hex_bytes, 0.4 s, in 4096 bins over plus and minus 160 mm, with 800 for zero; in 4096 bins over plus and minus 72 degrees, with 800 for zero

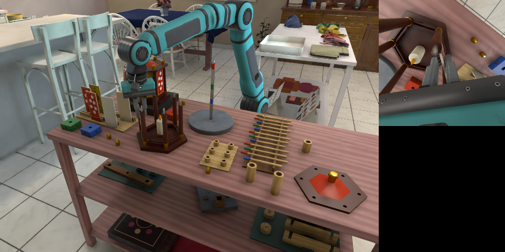R -179 444 842, 0 100 0, -95 0 -31, 15. Camera 1336, 0 51 86, 100 0 0

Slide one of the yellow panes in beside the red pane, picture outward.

73D88E4DA80280076FCD1
